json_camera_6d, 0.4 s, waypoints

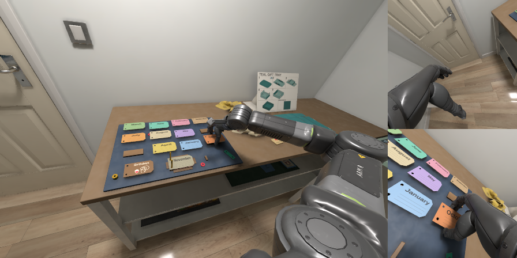R 98 44 655, -12 77 62, -29 -63 72, 53, tips 15 13 125, 24 81 125, 7 81 125, -10 40 60, -21 40 54. L -571 160 -7, -10 78 61, 60 54 -59, 96, tips 15 12 123, 21 -106 124, 4 -106 125, -13 -107 122, -28 -104 102. Base. Head -38 30. Camera 470, 10 -78 -61
{"right": {"position": [0.098, 0.044, 0.655], "rotation": [-0.951, 0.094, -0.294, -0.286, -0.627, 0.725], "gripper": 0.053, "thumb": [0.015, 0.013, 0.125], "index": [0.024, 0.081, 0.125], "middle": [0.007, 0.081, 0.125], "ring": [-0.010, 0.040, 0.060], "little": [-0.021, 0.040, 0.054]}, "left": {"position": [-0.571, 0.160, -0.007], "rotation": [0.791, -0.309, 0.528, 0.603, 0.540, -0.588], "gripper": 0.096, "thumb": [0.015, 0.012, 0.123], "index": [0.021, -0.106, 0.124], "middle": [0.004, -0.106, 0.125], "ring": [-0.013, -0.107, 0.122], "little": [-0.028, -0.104, 0.102]}, "base": [0.000, 0.000, 0.000], "head": [-0.658, 0.527]}

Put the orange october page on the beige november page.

{"right": {"position": [0.050, 0.040, 0.585], "rotation": [-0.951, 0.096, -0.294, -0.287, -0.627, 0.724], "gripper": 0.038, "thumb": [0.016, 0.031, 0.122], "index": [0.023, 0.071, 0.124], "middle": [0.006, 0.072, 0.123], "ring": [-0.010, 0.040, 0.057], "little": [-0.021, 0.040, 0.052]}, "left": {"position": [-0.571, 0.160, -0.007], "rotation": [0.791, -0.310, 0.527, 0.603, 0.539, -0.588], "gripper": 0.096, "thumb": [0.015, 0.012, 0.123], "index": [0.021, -0.106, 0.124], "middle": [0.004, -0.106, 0.125], "ring": [-0.013, -0.107, 0.122], "little": [-0.028, -0.104, 0.102]}, "base": [0.000, 0.000, 0.000], "head": [-0.657, 0.528]}
